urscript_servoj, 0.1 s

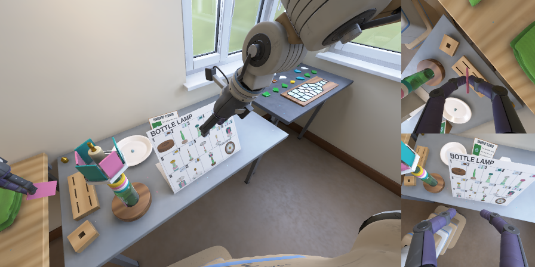R joints 136 33 -106 130 -65 10 -105, 379 -166 391, 38 18 -91, 42 -91 0, 46, tips 0 -31 146, 0 31 147. L joints 99 25 -134 38 -73 45 -11, 482 399 207, -9 -15 -98, 42 89 -18, 0, tips 0 7 145, 0 -9 145. Torso joints 506. Base. Head -20 45. Camera 98 -27 678, 66 -24 -71, -34 -94 0
servoj([2.3703, 0.5779, -1.8470, 2.2687, -1.1400, 0.1813, -1.8337]) # right
rq_move(162) # right
set_thumb([0.000, -0.031, 0.146]) # right
set_index([0.000, 0.031, 0.147]) # right
servoj([1.7346, 0.4372, -2.3305, 0.6637, -1.2677, 0.7917, -0.1878]) # left
rq_move(255) # left
set_thumb([0.000, 0.007, 0.145]) # left
set_index([0.000, -0.009, 0.145]) # left
set_torso([0.506])
set_base([0.000, 0.000, 0.0000])
set_head([-0.3477, 0.7842])

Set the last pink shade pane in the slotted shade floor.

servoj([2.3662, 0.5769, -1.8492, 2.2689, -1.1391, 0.1764, -1.8337]) # right
set_index([0.000, 0.032, 0.146]) # right
servoj([1.7589, 0.5604, -2.1578, 0.7926, -1.2527, 0.6326, 0.0317]) # left
set_thumb([0.000, -0.002, 0.141]) # left
set_index([0.000, 0.004, 0.139]) # left
set_torso([0.508])
set_base([0.000, 0.000, -0.0001])
set_head([-0.3451, 0.7837])
